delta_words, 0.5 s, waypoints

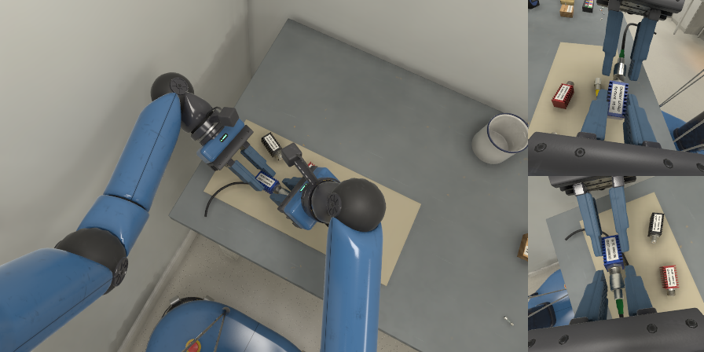R 41 752 213, -39 86 33, 62 -2 78, 26. L 0 768 245, 71 42 -56, -62 0 -78, 24. Base. Camera 871, 0 95 31, 100 0 0

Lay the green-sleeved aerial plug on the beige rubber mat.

R right 6 down 3 away 5 tipnear 43 cw 20 tipleft 34 L right 0 tipaway 0 close 24 B500499499
